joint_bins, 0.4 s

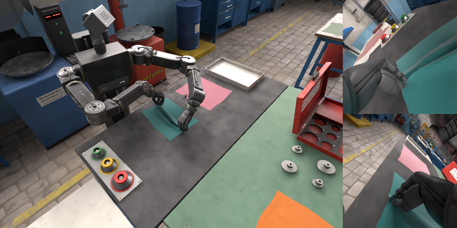R joints 81 -2 -96 109 -117 53 -153, 281 211 842, 0 2 -100, 0 100 2, 0, tips 13 23 104, 18 34 102, 3 34 103, -10 38 103, -23 39 92. L joints 71 53 -75 87 107 -63 -51, 545 207 841, 0 -2 -100, -24 97 -2, 0, tips 14 -33 103, 20 -42 105, 3 -42 104, -11 -38 102, -24 -40 92. Torso joints 628. Base. Camera 1145 -218 1659, -62 37 -69, 55 84 -4

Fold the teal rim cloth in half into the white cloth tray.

141 127 147 132 148 142 126 0 128 128 128 128 128 128 128 128 128 128 128 128 128 128 128 143 130 134 132 132 112 139 0 128 128 128 128 128 128 128 128 128 128 128 128 128 128 128 129 128 128 128
